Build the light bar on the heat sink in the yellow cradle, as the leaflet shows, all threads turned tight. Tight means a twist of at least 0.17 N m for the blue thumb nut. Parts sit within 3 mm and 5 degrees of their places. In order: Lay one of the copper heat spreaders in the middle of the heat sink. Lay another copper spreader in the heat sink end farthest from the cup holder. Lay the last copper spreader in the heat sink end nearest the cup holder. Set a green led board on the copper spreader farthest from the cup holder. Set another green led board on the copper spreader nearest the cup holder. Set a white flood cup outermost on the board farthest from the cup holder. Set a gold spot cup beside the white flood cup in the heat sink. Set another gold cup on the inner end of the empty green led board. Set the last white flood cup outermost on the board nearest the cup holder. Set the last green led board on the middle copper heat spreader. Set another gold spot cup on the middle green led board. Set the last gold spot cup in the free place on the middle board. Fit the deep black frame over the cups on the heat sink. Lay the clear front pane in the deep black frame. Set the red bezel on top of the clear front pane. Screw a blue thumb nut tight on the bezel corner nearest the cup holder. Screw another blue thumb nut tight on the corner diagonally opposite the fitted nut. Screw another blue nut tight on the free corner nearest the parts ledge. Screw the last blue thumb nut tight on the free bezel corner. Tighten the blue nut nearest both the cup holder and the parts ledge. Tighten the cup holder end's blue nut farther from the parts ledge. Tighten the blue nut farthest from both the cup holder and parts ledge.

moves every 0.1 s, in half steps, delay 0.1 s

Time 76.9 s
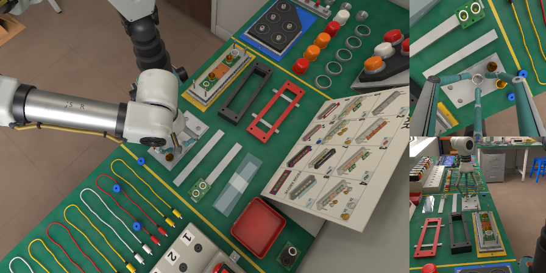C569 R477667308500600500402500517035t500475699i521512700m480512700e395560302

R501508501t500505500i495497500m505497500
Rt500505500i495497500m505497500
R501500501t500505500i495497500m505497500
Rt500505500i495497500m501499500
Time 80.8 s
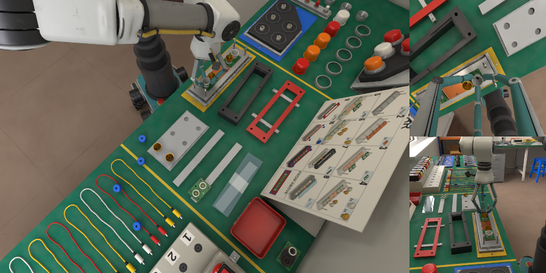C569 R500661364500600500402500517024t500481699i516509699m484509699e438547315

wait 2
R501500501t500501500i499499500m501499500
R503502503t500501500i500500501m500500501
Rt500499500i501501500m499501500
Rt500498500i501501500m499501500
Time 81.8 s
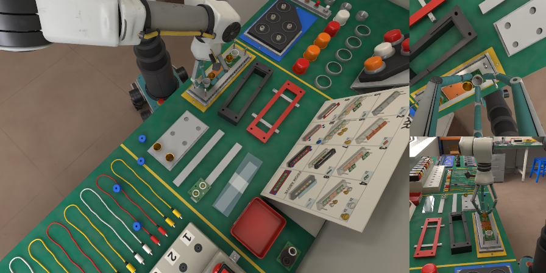C569 R500662364500600500402500517031t500477700i519511700m481511699e438548315

R500490503
R500474503m499500500
R498454490500502500500t500495500i504503500m495503500
R497436472500506500500t500489500i509505500m490506500
R495440439500512500500t500485500i513508500m486508500
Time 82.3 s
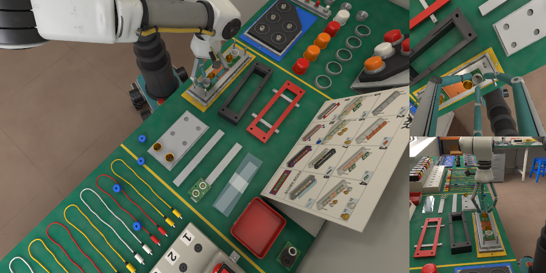C569 R500657363500600500402500518037t500475700i522513700m478513699e435545314

R491458408500518500500t500484500i514508500m486508500e429492479
R490480384500522500500t500490500
R489492373500522500500
R489498370499524501500
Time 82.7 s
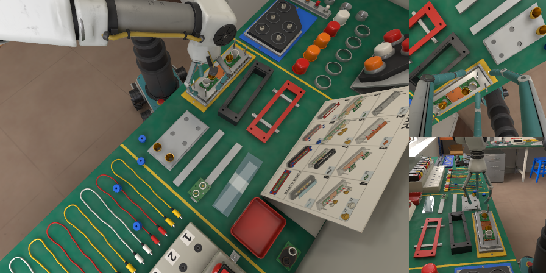C569 R499651347501600500404500528072t500457700i537521700m463521699e422545310

R489498370499524501500
R491500371497524500500
R489498373499524499500e456518485
R489498373497524500500
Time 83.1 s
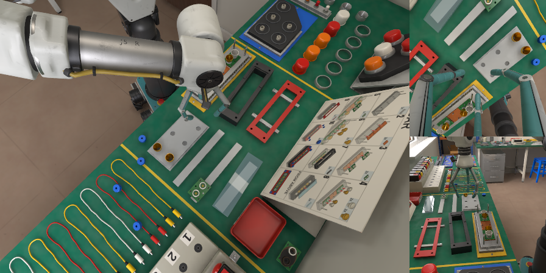C569 R497651322500600500409500542073t500457700i537522700m463522699e414549307

R489496370499522501500
R491500371499522501500
R489504370500520500500
R489512373499522499500
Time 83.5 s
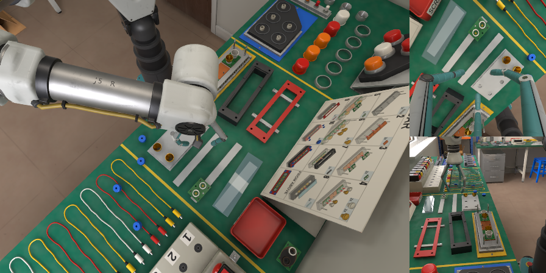C569 R495651302500600500415500553073t500457700i537522700m463522699e410553305

R488520374499524499500
R490538387497524500500
R493554404497522500500
R496562432497516500500
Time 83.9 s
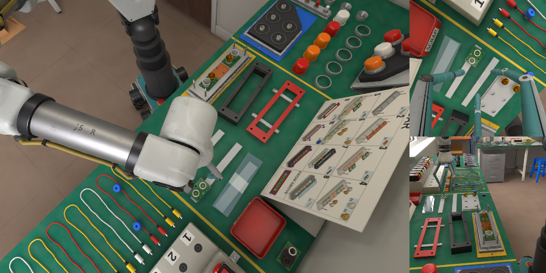C569 R493655281500600501423500564073t500457700i537522700m463522699e410560302

R499558460e515536493
R500544483
R500526497
R499512501
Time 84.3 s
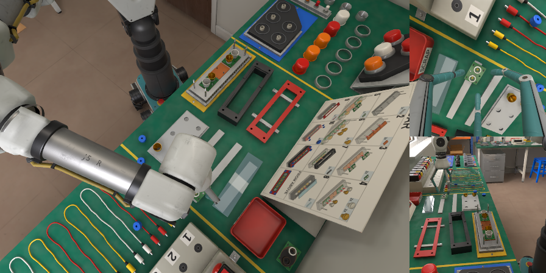C569 R493665274500600500426500568073t500457700i537522700m463522699e412564301

R500504503
hold
hold
hold
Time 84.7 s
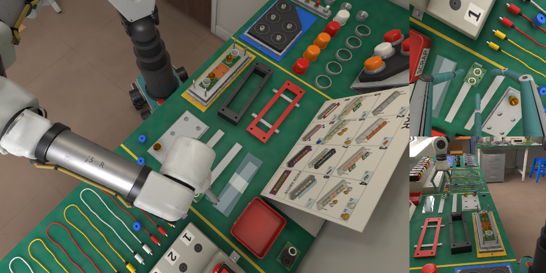C569 R493666274500600500426501568073t500457700i537522700m463522699e412565301

R501508504
R501522504
R501532504
R501532501t500503500i498498500m502498500
R500524503t500505500i496497500m504497500
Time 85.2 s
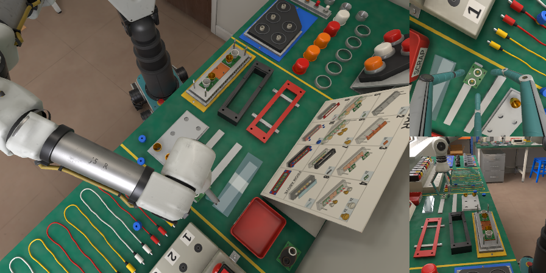C569 R493670274500600500426500568073t500457700i537522700m463522699e413567301

R500516503t500505500
Rt500505500i495498500m504498500
Rt500505500i495498500m505498500
Rt500505500i495498500
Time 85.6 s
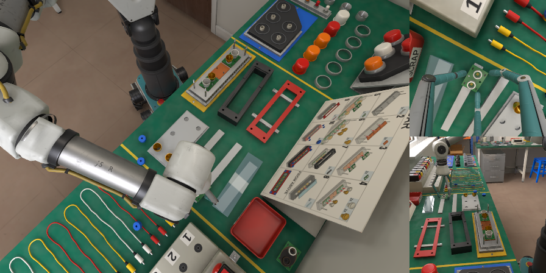C569 R493673274500600500426500568062t500463700i533519700m467519700e413568301

Rt500501500i499499500m501499500
Rt500501499i499499499
hold
hold
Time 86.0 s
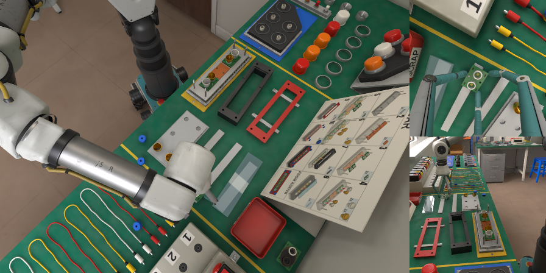C569 R493673274500600500426500568060t500464699i532519699m469519700e413568301

hold
R500480503
R501460504
R503430514i500498500
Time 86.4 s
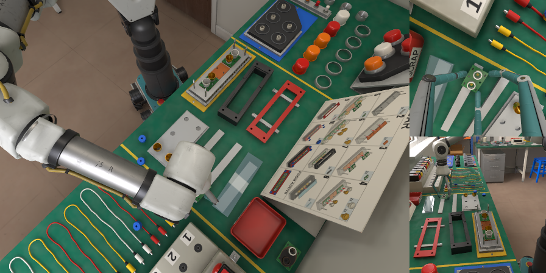C569 R493672274500600500426500568060t500464699i531519699m469519700e412567301

R505410532
R511406561
R514414589501498501500e495444514
R520436611e503446517
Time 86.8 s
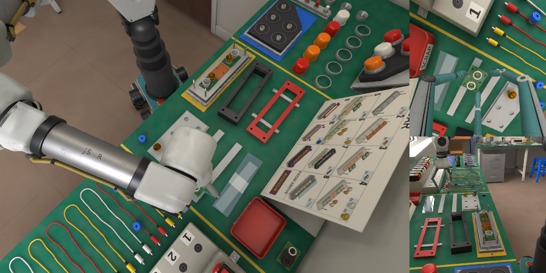C569 R494657282501600499426501568060t500464699i532518699m469519700e410559303

R522454624
R522474630500498500500
R523484634500498500500
R523492634
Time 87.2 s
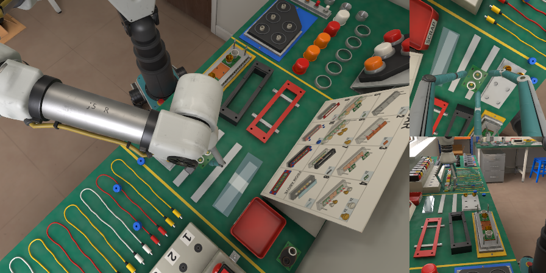C569 R498651303501600499426501567060t500464699i532518699m469519700e413551306

R523496634501498501500
R523498634
R525498635e551476522
R524498637
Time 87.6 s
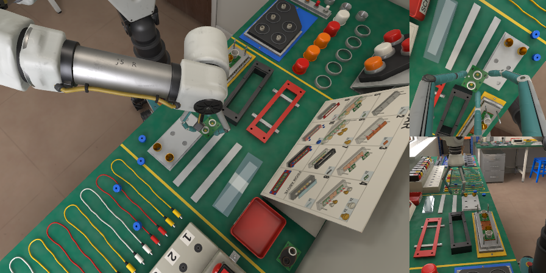C569 R502651325500600499425501566060t500464699i532518699m469519700e420546309

R522498635500498500500
R523498634
R523498634
R523500634
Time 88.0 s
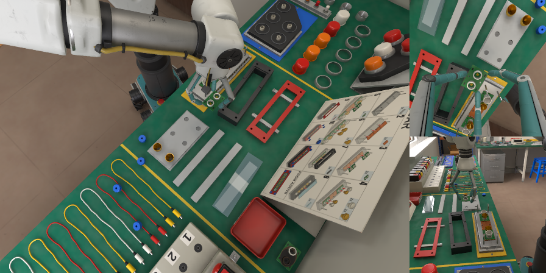C569 R506651348500600499425501566060t500464699i532518699m469519700e432542315

R523500634503498500500
R523502634e579484551
R523508631e580488555
R519532610500498500500
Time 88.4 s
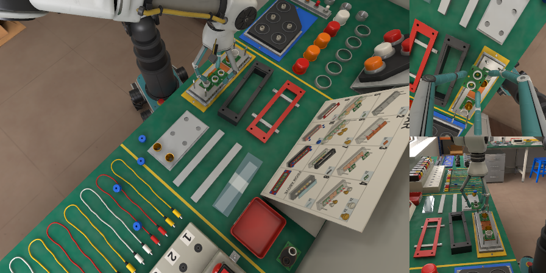C569 R509651367500600500424500565060t500464699i532518699m469519700e445539324

R514556583
R508564547
R503558523
R500538508
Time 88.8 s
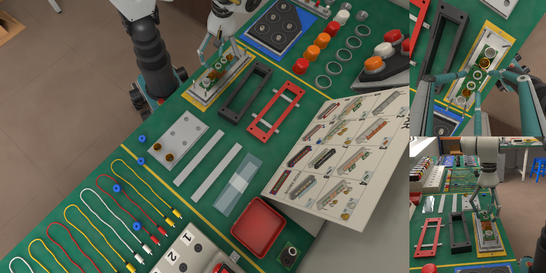C569 R511661380500600500424500564060t500464699i532518699m469519700e455542329

R500522503
hold
hold
hold
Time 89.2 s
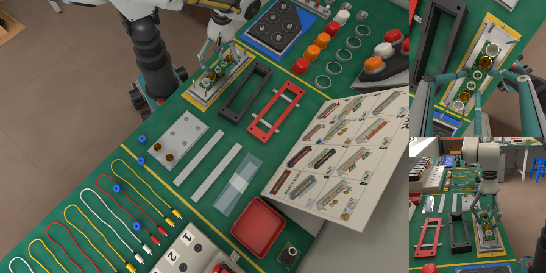C569 R511664381500600500424500564060t500464699i532518699m469519700e457544329

hold
R500504503
R500508503t500502500i499500500
R500510503
R500508500
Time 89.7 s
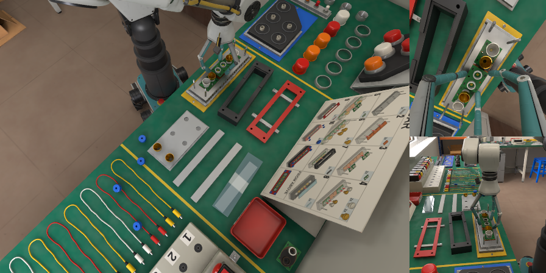C569 R511665381500600500424500564060t500464699i532519699m469519700e457544329

R500506500
R500506503
R500504503
hold
